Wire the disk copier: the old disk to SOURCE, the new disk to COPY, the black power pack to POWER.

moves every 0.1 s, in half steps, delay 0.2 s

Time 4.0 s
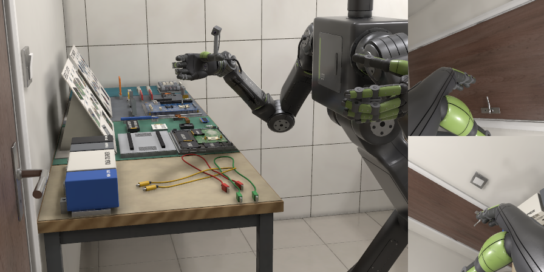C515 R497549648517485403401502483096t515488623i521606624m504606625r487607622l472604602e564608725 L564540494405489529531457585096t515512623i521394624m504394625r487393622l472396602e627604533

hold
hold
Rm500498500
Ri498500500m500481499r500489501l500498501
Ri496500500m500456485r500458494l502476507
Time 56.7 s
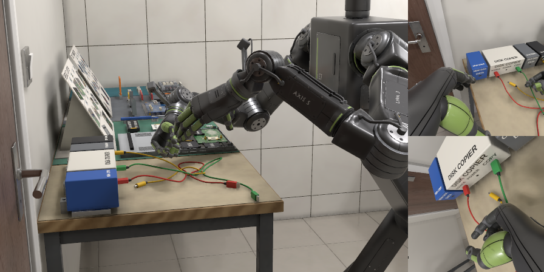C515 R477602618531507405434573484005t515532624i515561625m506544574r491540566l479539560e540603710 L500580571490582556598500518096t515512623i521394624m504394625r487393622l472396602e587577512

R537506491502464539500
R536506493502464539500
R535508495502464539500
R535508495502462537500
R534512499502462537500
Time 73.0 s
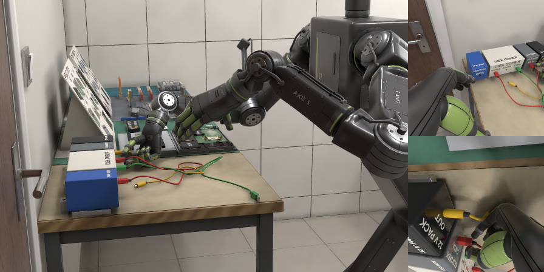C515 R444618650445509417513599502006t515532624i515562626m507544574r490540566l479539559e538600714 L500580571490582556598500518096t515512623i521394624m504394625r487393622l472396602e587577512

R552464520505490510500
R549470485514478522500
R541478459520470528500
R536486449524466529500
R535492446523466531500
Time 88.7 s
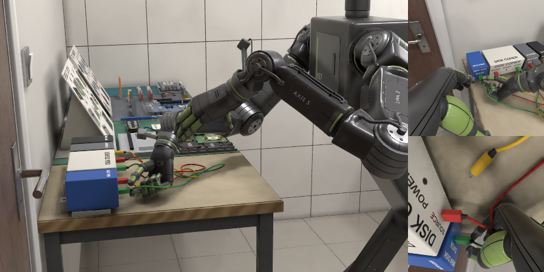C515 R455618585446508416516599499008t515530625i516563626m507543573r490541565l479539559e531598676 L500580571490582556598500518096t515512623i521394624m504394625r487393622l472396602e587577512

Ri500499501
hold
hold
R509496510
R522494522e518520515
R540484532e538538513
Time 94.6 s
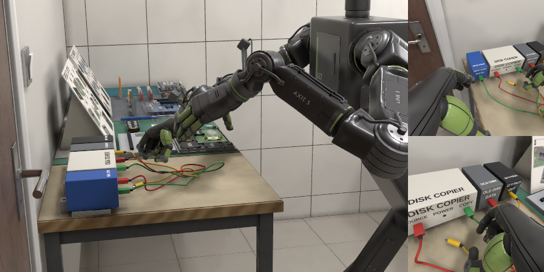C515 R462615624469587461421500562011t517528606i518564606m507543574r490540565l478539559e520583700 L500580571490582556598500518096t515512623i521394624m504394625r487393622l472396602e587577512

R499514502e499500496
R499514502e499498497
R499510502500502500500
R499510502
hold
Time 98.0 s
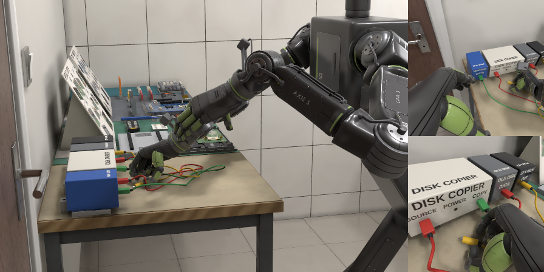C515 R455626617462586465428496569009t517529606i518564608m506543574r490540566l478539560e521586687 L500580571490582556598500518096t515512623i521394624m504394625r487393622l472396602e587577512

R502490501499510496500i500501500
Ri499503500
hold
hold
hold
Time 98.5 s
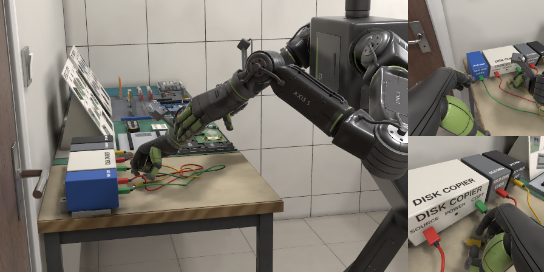C515 R455623616462587468436500577009t517529606i518563607m506543574r490540566l478539560e520585682 L500580571490582556598500518096t515512623i521394624m504394625r487393622l472396602e587577512

hold
R502498501499504502500
R497502501499514502500
R497508501500516500500
R500508500500510500500
R501510503
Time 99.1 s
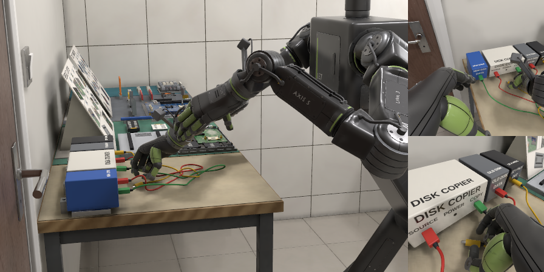C515 R455624616460586470439500580010t517529606i518565607m506543574r490540566l478539560e521585680 L500580571490582556598500518096t515512623i521394624m504394625r487393622l472396602e587577512

R501510503
R503510503
R504510501i500500501
R502512501
R499510502
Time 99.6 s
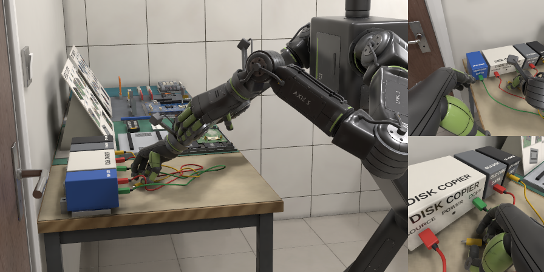C515 R454627616458586472443500582010t517529606i518565607m506543574r490540566l478539560e521586678 L500580571490582556598500518096t515512623i521394624m504394625r487393622l472396602e587577512

R501508503
R501508503
R501508503i500500499
hold
hold
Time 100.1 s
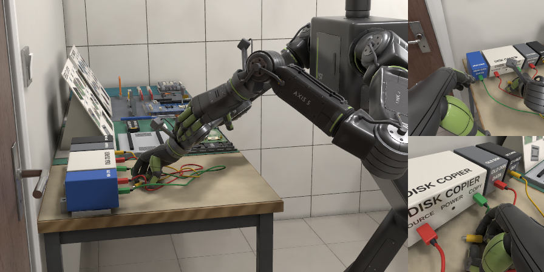C515 R455629616458586472443499582010t517529606i518565608m506543574r490540566l478539560e522587677 L500580571490582556598500518096t515512623i521394624m504394625r487393622l472396602e587577512

hold
Rt500499501
Rt500504500i500495500
hold
Rt500504500i501495500
R501498503i501495500
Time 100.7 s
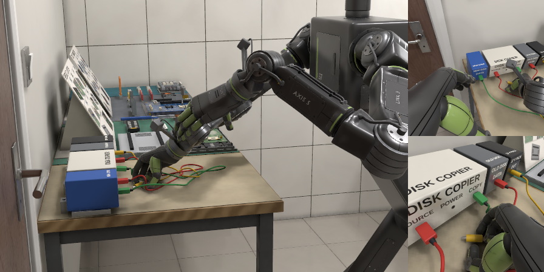C515 R455630616458586472443500582009t517530606i518564608m506543574r490540566l478539560e522587677 L500580571490582556598500518096t515512623i521394624m504394625r487393622l472396602e587577512

R501496503t500502500i501495500
Rt500498500i500498500
Rt501505497i501494497m500500499r500500499l501500499
Rt501512494i502488493m500500497r500500497l501500497
Rt502517491i503485490
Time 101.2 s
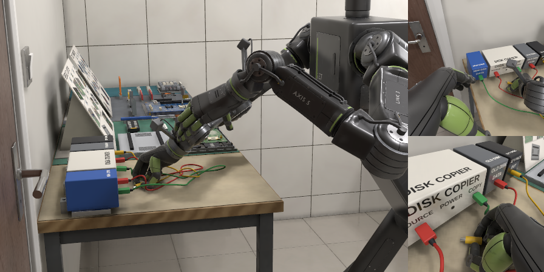C515 R455630616459586472443500582003t518533607i519558608m506543574r490540566l478539560e522587677 L500580571490582556598500518096t515512623i521394624m504394625r487393622l472396602e587577512

Ri503485491m500500497r500500497l501500497
Rt501516491m500500497r500500497l501500497
Rt501515492i503486492m500500497r500500497
Rt500510495i501490495m500500497r500500497l500500498
Rt500508496i501492496m500500497r500500497l500500498
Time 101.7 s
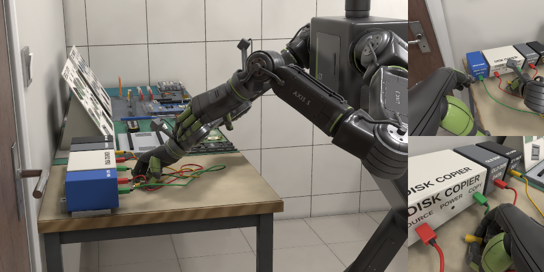C515 R455630616459586472443500582000t518535606i519556607m506543570r490540562l479539556e522587677 L500580571490582556598500518096t515512623i521394624m504394625r487393622l472396602e587577512

Rm500500497l500500498
R501488503m500500497r500501498l500501498
R501470503m500501498
R499450502496502499500i502491496m500501498l500501499
R499430502491504497500t501509495m500501499r499501499l500501499
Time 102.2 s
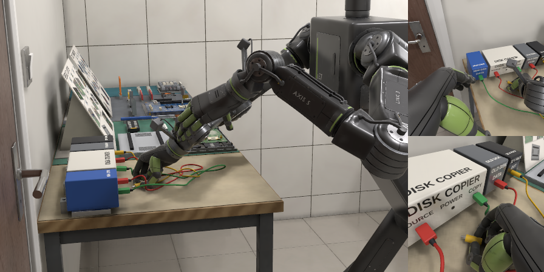C515 R455629616459586471443500582000t518535606i519556608m507544565r491540558l479539552e522587678 L500580571490582556598500518096t515512623i521394624m504394625r487393622l472396602e587577512

R501426503484510492500i502491495
R501436503473518485500t500510495i501490495r499501499l500501499e487478500
R499454502464524482500r500502499
R499470502462524481500t501511494i502490494
R502486501462524481500
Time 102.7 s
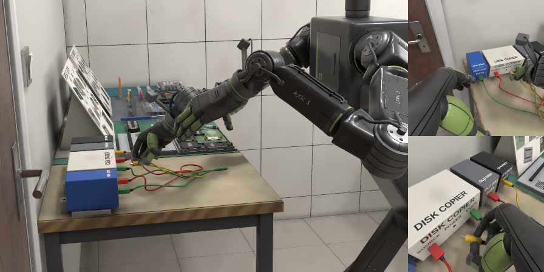C515 R455613616461585464450514585001t518535606i519556608m507545563r490541556l478541551e519582679 L500580571490582556598500518096t515512623i521394624m504394625r487393622l472396602e587577512

R502494501462524481500i502489494
R503502503462524481500t501512494
R503506503460524480500
R504518501462524481500t501512493i503488493
R502532501465522484500t501513493e516526508
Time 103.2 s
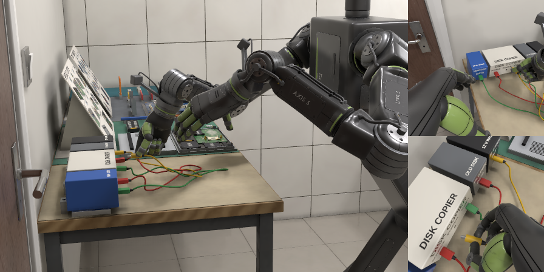C515 R455609615465575443475551582001t518535607i519556608m507545563r490543556l478542550e521585679 L500580571490582556598500518096t515512623i521394624m504394625r487393622l472396602e587577512

R496540499471518486500
R487540500478514490500
R482532498487508494500t501514492i503487492
R477520499
R481508500t501515491i503486491
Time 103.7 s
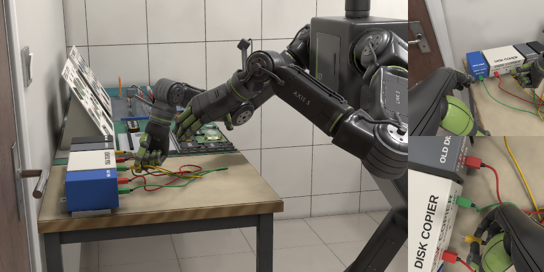C515 R453617614463561430497575566001t518535607i518556608m507545563r490543556l478542550e525591680 L500580571490582556598500518096t515512623i521394624m504394625r487393622l472396602e587577512

hold
Rt501516491
hold
hold
hold
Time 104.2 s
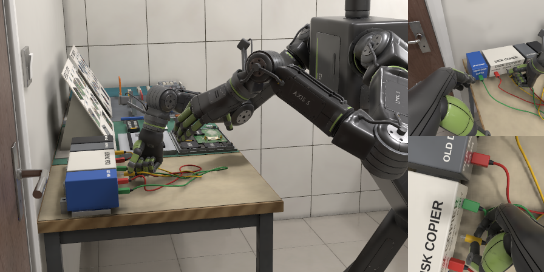C515 R450621613463560429499576565000t518535606i519556608m507545563r490543556l478542550e524590678 L500580571490582556598500518096t515512623i521394624m504394625r487393622l472396602e587577512

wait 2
R497498501
R493498502
R491498501500498500500
R491498503
R491496501498498499500i503485490
R491496501t502518489i504484489
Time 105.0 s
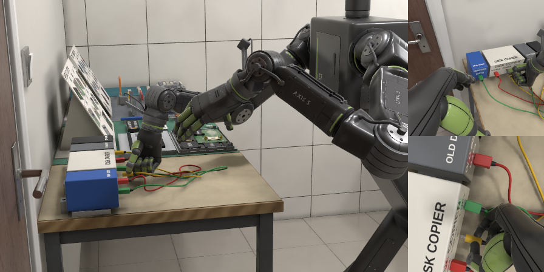C515 R448621613463560429499576565000t518535607i519556608m507545563r490543556l478542550e524589678 L500580571490582556598500518096t515512623i521394624m504394625r487393622l472396602e587577512

R491498501
R491498501
Rt502517490
hold
hold
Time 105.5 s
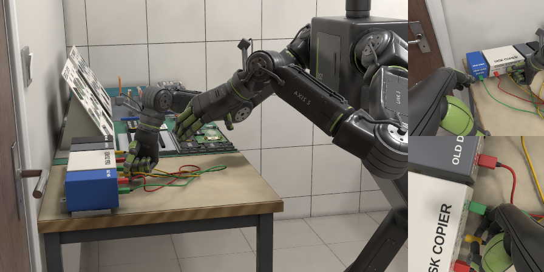C515 R447621613464560429500577564000t518535606i518556608m507545563r490543556l478542550e523588677 L500579571490582556598500518096t515512623i521394624m504394625r487393622l472396602e587577512

R495498503501500504500t502520487i504481487
R495496503501508509500t502521486i504480486
R496496501499514515500i505480486
R494496500499518516500
R493496502499514516500t503521486
R491496501499508510500
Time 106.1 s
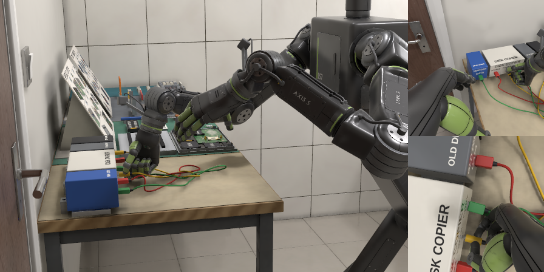C515 R446621613456558432500576565000t518535606i518556608m507545563r490543556l478542550e524590677 L500580571490582556598500518096t515512623i521394624m504394625r487393622l472396602e586577512

R489494501
R485494501
R483494501
R481494500
R484494499
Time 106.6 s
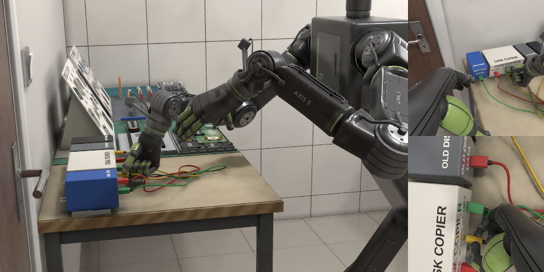C515 R445621613447555435500576565000t517536606i518557608m507545563r490543556l478542550e526591676 L500579571490582556598500518096t515512623i521394624m504394625r487393622l472396602e586577512

R485494499
hold
hold
R484494499499496502500
R479492499500492500500
R479492499501492498500
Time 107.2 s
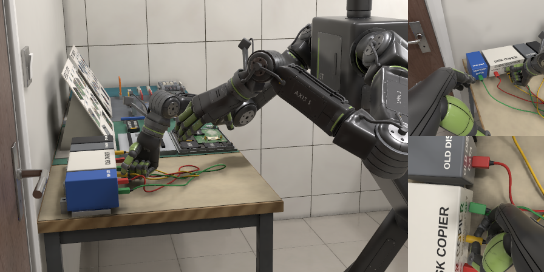C515 R444621613447555435500576565000t516536606i518557608m507545563r490543556l478542550e525590675 L501579571489582556598500518096t515512623i521394624m504394625r487393622l472396602e586577512

R479492499
R479492499499494502500
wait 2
R487494502
R495494503
R501494504
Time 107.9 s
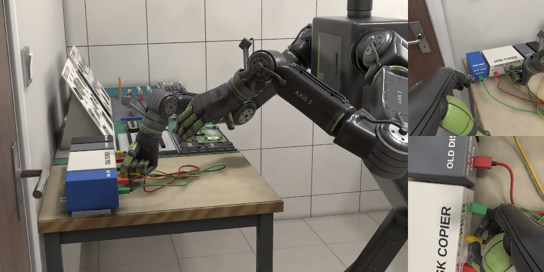C515 R444621613449556435501576565000t516536606i518557608m507545563r490543556l478542550e524589675 L501579571489582556598500518096t515512623i521394624m504394625r487393622l472396602e586577512

R507494504e497500514
R507494504e496498511
hold
hold
hold
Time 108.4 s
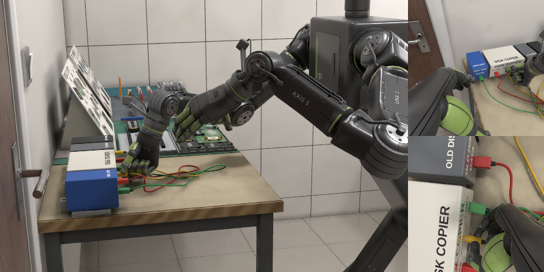C515 R445621613450556434499576565000t518536607i518556609m507545563r490543556l478542550e525590677 L499580571490582556598500518096t515512623i521394624m504394625r487393622l472396602e586577512

Rt502522485i505479484
hold
hold
R503496505
hold
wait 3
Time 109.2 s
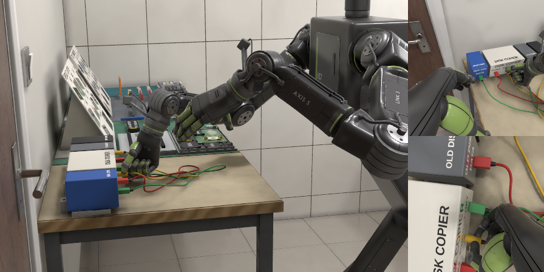C515 R445621613450556434499576565000t518536607i518556609m507545563r490543556l478542550e525590677 L500580571490582556598500518096t515512623i521394624m504394625r487393622l472396602e587577512

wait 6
Rt502520487i504481486m500500501r500500501l500500501
Rt501510494i502492493m500499505r500500503l501499503
Rt500496499i500505498m500501507r500498507l501498507
Rt499491501i499510499m500499509r500498508l500498505
Rt499489502i499511500
Rt499493501i499509501r500499503l500500502
Rt499499499i499506500
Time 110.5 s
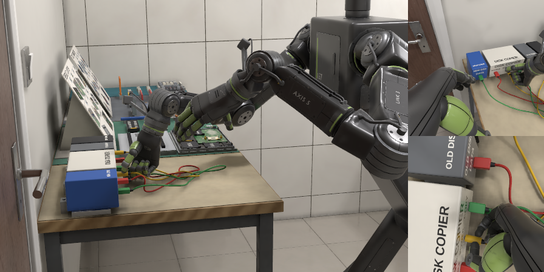C515 R445620613450556434498576565006t518532606i518561607m507544570r490541562l479539556e525590677 L500580571490582556598500518096t515512623i521394624m504394625r487393622l472396602e587577512

Rt500501499m500500501r500500501
R506498506t500501499i500501500r500500501l501500502
R517494512
R527488520i500499501
R533478528i500498500
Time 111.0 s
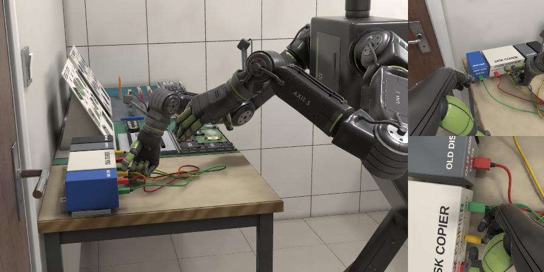C515 R445620613450556434498576565015t517527607i517571607m507543574r490540566l479539559e525591678 L500580571490582556598500518096t515512623i521394624m504394625r487393622l472396602e587577512

R527478532508498501500i500497500
R516484529524496504500
R509490524533496507500
R505492523533496507500
R503494522533496507500
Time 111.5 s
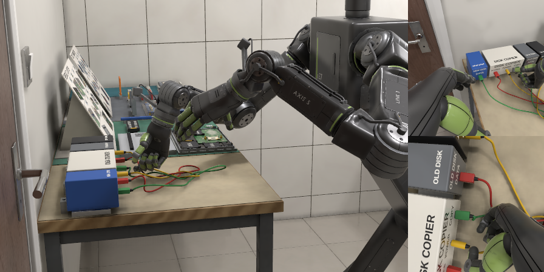C515 R452617620450560438496570571014t517527606i517568608m507543574r490540566l479539560e526593683 L500579571490582556598500518096t515512623i521394624m504394625r487393622l472396602e587577512

R502496524535496508500
R500498519535496508500
R496504513533494507500
R492506510533494509500e488480485
R492506510533496509500
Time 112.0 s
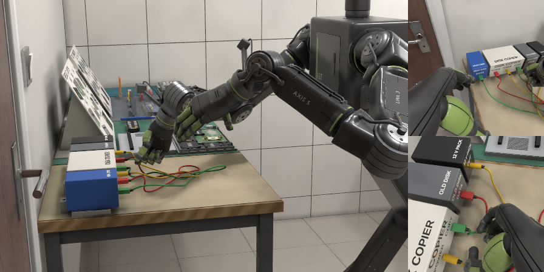C515 R452616626448574458490544589014t517527606i517568608m507543574r490540566l479539560e523589682 L500580571490582556598500518096t515512623i521394624m504394625r487393622l472396602e587577512

R490508509527498507500
R487516502516498503500
R484518497508498503500
R488516498
R494510500500500500500
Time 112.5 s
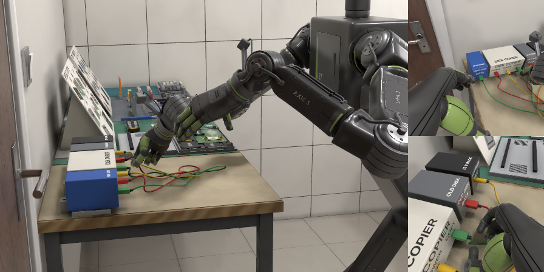C515 R449620628444579476484519597014t517527606i517568608m507543574r490540566l479539560e522586677 L500580571490582556598500518096t515512623i521394624m504394625r487393622l472396602e587577512

R498504499
hold
hold
hold
hold
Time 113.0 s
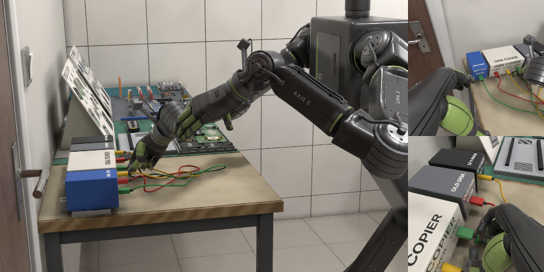C515 R446622628444580476484518597014t517527606i517568608m507543574r490540566l479539560e522585675 L500580571490582556598500518096t515512623i521394624m504394625r487393622l472396602e587577512

hold
R503498505
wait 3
R498500506t500504500i500495500
R497502508
R499500508i500495500
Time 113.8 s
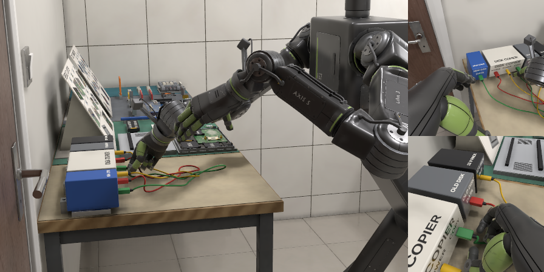C515 R446622628444580476484518597014t517527606i517568608m507543574r490540566l479539560e522586675 L500580571490582556598500518096t515512623i521394624m504394625r487393622l472396602e587577512

R501498504t500502500i500495500
Rt500502500i500495500
Rt501502500i501495500
Rt501503500i501495500
Rt500503500i501495500
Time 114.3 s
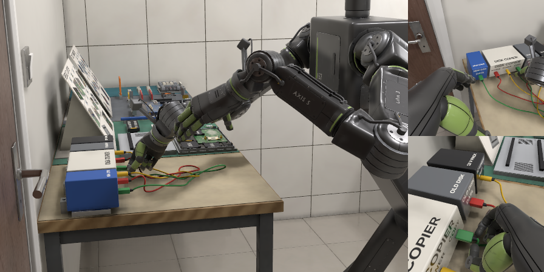C515 R446623629444580476484518597005t517532606i518560608m507543574r490540566l479539560e522586676 L500580571490582556598500518096t515512623i521394624m504394625r487393622l472396602e587577512

Rt500504500i501495500
Ri500499499
Rt500500499i500498499
Rt501504497i501494497m500500499r500500499l500500499
Rt501508496i502491495m500500497r500500497l500500497
Rt501507497i501492496
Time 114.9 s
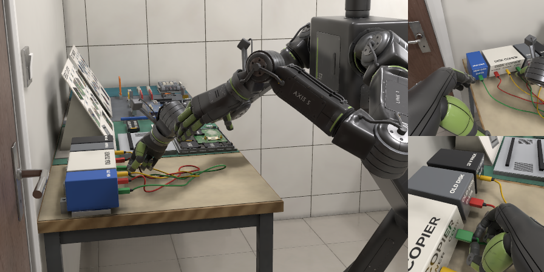C515 R446623629444580476484518597000t517534607i519555609m507543574r490540566l479539560e522586676 L500580571490582556598500518096t515512623i521394624m504394625r487393622l472396602e587577512

Rt501508496i501492495m500500497r500500497l501500497
Ri501493496m500500497r500500497
Rt501505497i501494497m500500497r500500497l501501498
Rt500507497i500493497m500500497r500500497l500500498
Ri501492496m500500497r500500497l500500498
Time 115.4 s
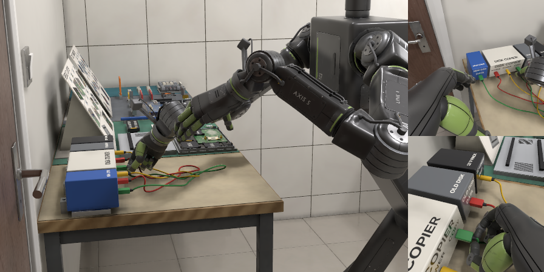C515 R446623629444580476484518597000t518534607i520554608m507543570r490540562l479539556e522586676 L500580571490582556598500518096t515512623i521394624m504394625r487393622l472396602e587577512

Ri501493497m500500497l500500498
Rt501508496i502492496m500500497r500501498l500501498
Rt501510495i502491495
Rt501509496i501492495m500501498r499501498l500501499
Rt500508496i498493496l500501499
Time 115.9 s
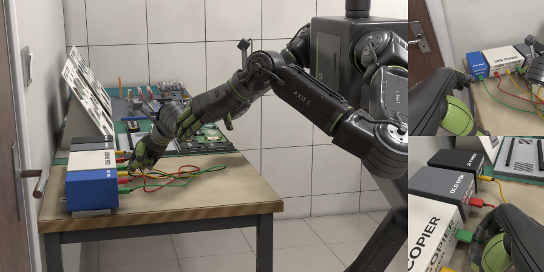C515 R446623629444580476484518597000t518534607i520553608m507543565r491540558l479540553e522586676 L500580571490582556598500518096t515512623i521394624m504394625r487393622l472396602e587577512

Rt499509496i498493496m500501499r499501499
Rt500510495i501491494r500502499
R502496501500500500500i502490494
R499496502t501513493i503487492
R496494499t501515492i503486491
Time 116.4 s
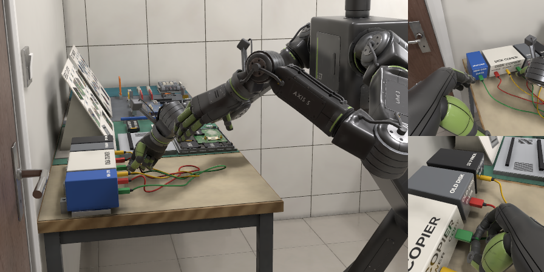C515 R446623629444580476484518597000t518537605i519552607m507545563r490542556l478541551e522586676 L500580571490582556598500518096t515512623i521394624m504394625r487393622l472396602e587577512

R492492497
R491494497t502515492i503485490
R488494498
R488494498
R499500502500500500500
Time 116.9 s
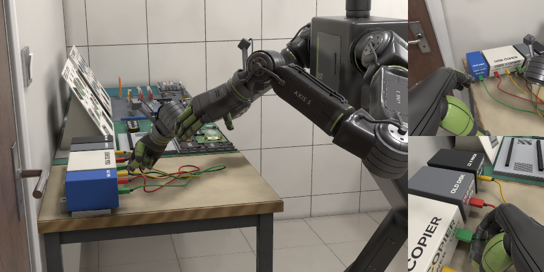C515 R446623629445580477485518597000t518539605i519552607m507545563r490543556l478542551e522585675 L500579571490582556598500518096t515512623i521394624m504394625r487393622l472396602e587577512

R499496502
hold
hold
hold
hold
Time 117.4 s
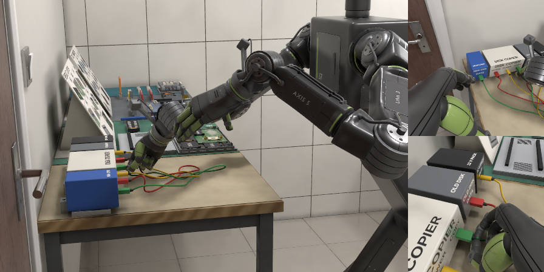C515 R446623628445580477485517597000t518539605i519551607m507545563r490543556l478542551e522585675 L500580571490582556598500518096t515512623i521394624m504394625r487393622l472396602e586577512

R501498503
hold
hold
hold
hold
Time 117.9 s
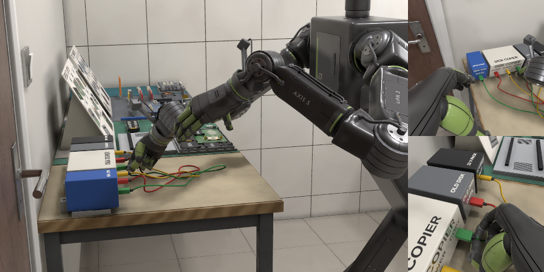C515 R446623628445580477485518597000t518539605i519551607m507545563r490543556l478542551e522585675 L500580571490582556598500518096t515512623i521394624m504394625r487393622l472396602e587577512

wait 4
Rt502513492i503486490
Rt501505497i501496496m500499504r500499504l501499503
Rt500495501i499508500m500498508
Rt499490503i498513501m500498507r500498508l500499505
Rt500489503i498513501m499500506l500499503
R503498503t500491502m499501504r500499505
Rt500498499i500502500l500500502
Rt500501499l500500502
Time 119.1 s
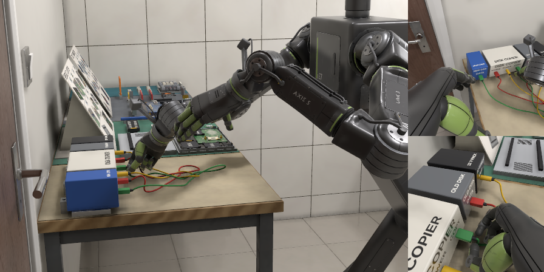C515 R446623628444580477485517597008t517530607i518563608m506542571r490540564l478540556e522585675 L500580571490582556598500518096t515512623i521394624m504394625r487393622l472396602e587577512

Ri500499500
R501496503l500500501
R501494503
Rl501500501
R503492503
R508482503499500502500
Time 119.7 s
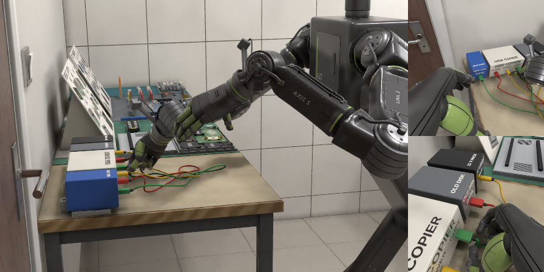C515 R446622629445580477485517597011t518528607i518566608m506543574r490540566l478540559e522585675 L500580571490582556598500518096t515512623i521394624m504394625r487393622l472396602e587577512

R511474498
R513472487502498501500l500499500
R513476475504498501500
R513484462506500502500
R510492457506500502500e494472454
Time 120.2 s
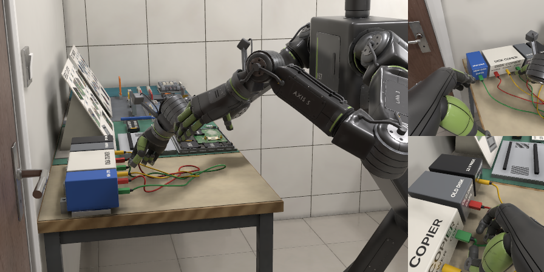C515 R448618627444580477484517597011t518529607i518566608m506543574r490540566l479539559e521585675 L500580571490582556598500518096t515512623i521394624m504394625r487393622l472396602e587577512

R508494456506500502500e494464456
R505500466506500502500e496470461
R501510477e500480468
R497518491502500501500e503488480
R494516498e503492486
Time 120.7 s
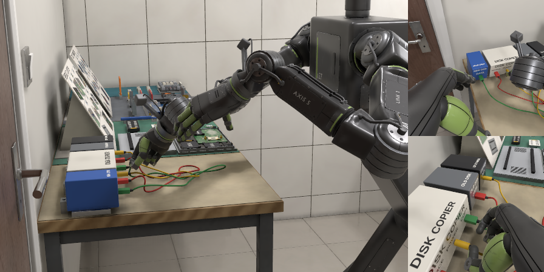C515 R450616616443580481484511598011t518529607i518566608m506543574r490540566l479539559e521578665 L500580571490582556598500518096t515512623i521394624m504394625r487393622l472396602e587577512

R497510501e501494492
hold
R501500503
hold
hold
